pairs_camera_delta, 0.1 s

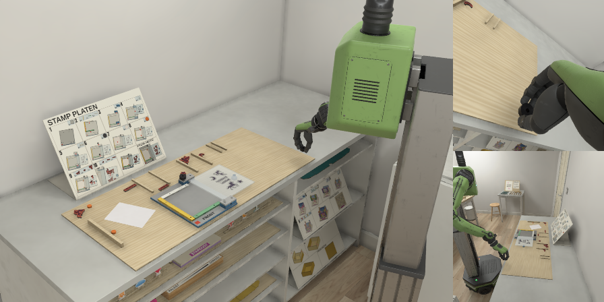R 296 -14 2036, 1 82 57, -56 -47 68, 18, tips 15 29 124, 23 61 125, 7 63 125, -10 43 56. Base. Camera 1067, 2 -87 -49

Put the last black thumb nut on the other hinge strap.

position x=+12 y=+33 z=-43 rotation rx=-3.7 ry=-9.4 rz=-5.8 grip=-15 thumb thumb_x=+2 thumb_y=+15 thumb_z=-4 index index_x=-1 index_y=-7 index_z=-2 middle middle_x=+0 middle_y=-6 middle_z=-2 ring ring_x=+0 ring_y=-1 ring_z=+0 | base forward=+0 left=+0 turn_left=+0.0
